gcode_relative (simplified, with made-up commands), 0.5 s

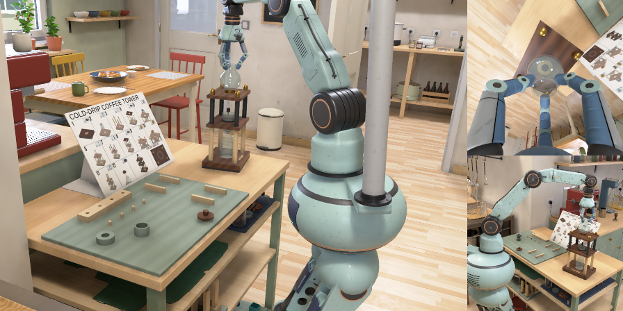R 301 -503 391, -1 0 -100, 98 -19 -1, 36, tips 0 -26 145, 23 13 146, -22 13 146. Base. Camera 257 1270 657, 1 -94 -33, -100 -3 4

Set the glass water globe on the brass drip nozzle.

G91 G1 X0.2 Y-0.5 Z-0.6 A0.0 B0.0 C0.0 S54.3
M100 (thumb) 0.0 -35.7 13.3
M100 (index) 42.6 23.9 22.5
M100 (middle) -40.7 25.1 20.7
